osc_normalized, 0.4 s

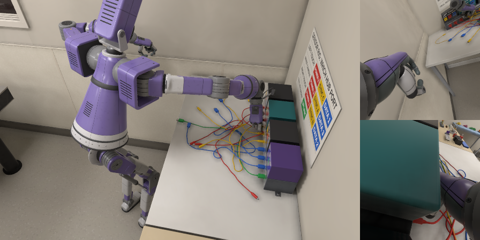R 475 -566 24, 23 -21 -95, -92 -36 -14, 0, tips 14 36 106, 19 55 108, 6 45 63, -10 43 56. L 427 190 188, 14 -12 -98, -77 60 -19, 7, tips 17 -31 106, 18 -63 108, 6 -43 74, -10 -40 66. Base. Camera -531 -922 1041, 53 49 -69, 66 -75 -3

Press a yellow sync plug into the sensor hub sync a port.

[0.003, -0.003, -0.002, 0.000, 0.000, 0.000, 0.99, 0.000, 0.000, 0.000, 0.000, 0.000, 0.000, 0.000, 0.000, 0.000, 0.000, 0.000, 0.000, 0.000, 0.000, 0.000, 0.000, 0.000, 0.000, 0.85, 0.000, 0.000, 0.000, 0.000, 0.000, 0.000, 0.000, 0.000, 0.000, 0.000, 0.000, 0.000, 0.000, 0.000, 0.000]
